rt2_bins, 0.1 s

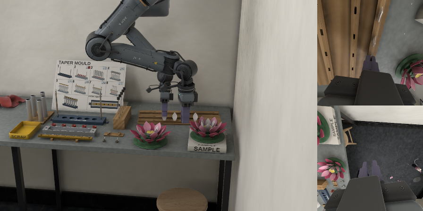R 142 -250 242, 0 0 -100, 0 -100 0, 15. L 132 286 49, -3 -23 -97, -14 -96 23, 4. Base. Camera -158 -1797 898, 11 93 -36, 99 -12 1

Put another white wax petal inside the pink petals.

0 128 128 128 128 128 128 214 128 127 134 128 128 128 255 128 128 128
